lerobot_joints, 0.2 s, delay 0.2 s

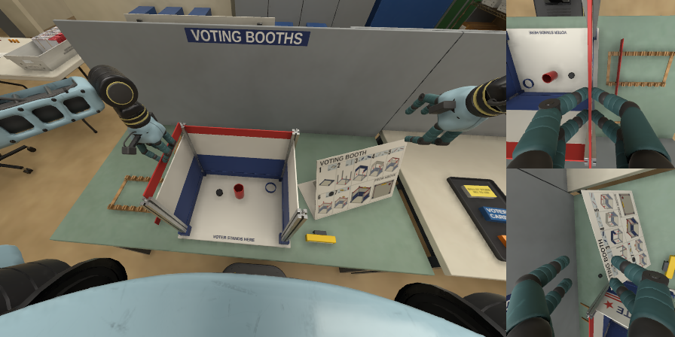R joints 113 89 -96 119 -101 79 32, 487 -397 478, 52 -7 -85, -85 0 -52, 56, tips 19 -37 131, 19 36 131, -19 36 131, -19 -36 131. L joints 108 71 -110 112 96 -84 -51, 435 305 362, 0 -3 -100, 2 100 -3, 0, tips 19 6 130, 19 -7 131, -19 -7 131, -19 6 130. Torso joints 809. Base. Camera 124 5 777, 55 4 -83, 7 -100 0
{"right_j1.pos": 112.8, "right_j2.pos": 88.5, "right_j3.pos": -96.2, "right_j4.pos": 118.8, "right_j5.pos": -101.3, "right_j6.pos": 79.0, "right_j7.pos": 31.9, "right_grip.pos": 51, "right_thumb_x.pos": 19.1, "right_thumb_y.pos": -36.6, "right_thumb_z.pos": 130.9, "right_index_x.pos": 18.6, "right_index_y.pos": 36.1, "right_index_z.pos": 130.8, "right_middle_x.pos": -18.6, "right_middle_y.pos": 36.2, "right_middle_z.pos": 131.2, "right_ring_x.pos": -18.6, "right_ring_y.pos": -36.2, "right_ring_z.pos": 130.9, "left_j1.pos": 108.2, "left_j2.pos": 70.9, "left_j3.pos": -109.6, "left_j4.pos": 112.4, "left_j5.pos": 95.6, "left_j6.pos": -84.4, "left_j7.pos": -51.0, "left_grip.pos": 0, "left_thumb_x.pos": 18.6, "left_thumb_y.pos": 5.7, "left_thumb_z.pos": 130.5, "left_index_x.pos": 18.6, "left_index_y.pos": -7.3, "left_index_z.pos": 130.8, "left_middle_x.pos": -18.6, "left_middle_y.pos": -7.0, "left_middle_z.pos": 131.2, "left_ring_x.pos": -18.6, "left_ring_y.pos": 6.1, "left_ring_z.pos": 130.2, "t1.pos": 808.8, "forward.pos": 0.0, "left.pos": 0.0, "turn_left.pos": 0.0}

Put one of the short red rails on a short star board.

{"right_j1.pos": 112.8, "right_j2.pos": 88.5, "right_j3.pos": -96.2, "right_j4.pos": 118.8, "right_j5.pos": -101.3, "right_j6.pos": 79.0, "right_j7.pos": 31.9, "right_grip.pos": 51, "right_thumb_x.pos": 19.1, "right_thumb_y.pos": -37.1, "right_thumb_z.pos": 130.9, "right_index_x.pos": 18.6, "right_index_y.pos": 36.5, "right_index_z.pos": 130.7, "right_middle_x.pos": -18.6, "right_middle_y.pos": 36.6, "right_middle_z.pos": 131.2, "right_ring_x.pos": -18.6, "right_ring_y.pos": -37.0, "right_ring_z.pos": 130.9, "left_j1.pos": 106.0, "left_j2.pos": 70.6, "left_j3.pos": -110.6, "left_j4.pos": 112.6, "left_j5.pos": 93.5, "left_j6.pos": -82.2, "left_j7.pos": -50.5, "left_grip.pos": 0, "left_thumb_x.pos": 18.6, "left_thumb_y.pos": -19.4, "left_thumb_z.pos": 114.4, "left_index_x.pos": 18.6, "left_index_y.pos": 31.6, "left_index_z.pos": 97.0, "left_middle_x.pos": -18.6, "left_middle_y.pos": 32.4, "left_middle_z.pos": 98.8, "left_ring_x.pos": -18.6, "left_ring_y.pos": -29.0, "left_ring_z.pos": 103.1, "t1.pos": 808.8, "forward.pos": 0.0, "left.pos": -0.1, "turn_left.pos": 0.0}
